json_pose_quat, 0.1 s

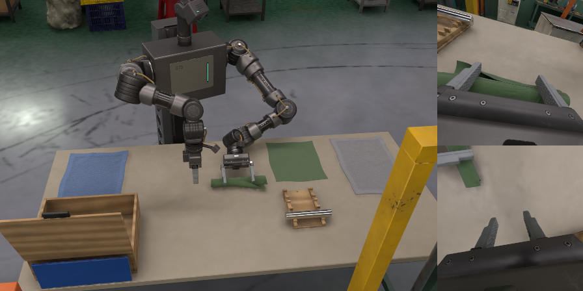R 593 -188 117, 17 -6 -98, 92 -34 18, 51. L 615 1 38, 89 -32 -32, -33 -94 1, 109. Base. Camera 1719 -647 1259, -70 35 -63, 43 90 1
{"right": {"position": [0.593, -0.188, 0.117], "rotation": [0.072, 0.816, 0.571, 0.051], "gripper": 0.051}, "left": {"position": [0.615, 0.001, 0.038], "rotation": [0.100, 0.801, -0.135, 0.575], "gripper": 0.109}, "base": [0.000, 0.000, 0.000]}

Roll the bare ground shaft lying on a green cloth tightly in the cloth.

{"right": {"position": [0.594, -0.188, 0.117]}, "left": {"position": [0.625, -0.004, 0.034], "rotation": [0.097, 0.803, -0.143, 0.570]}}
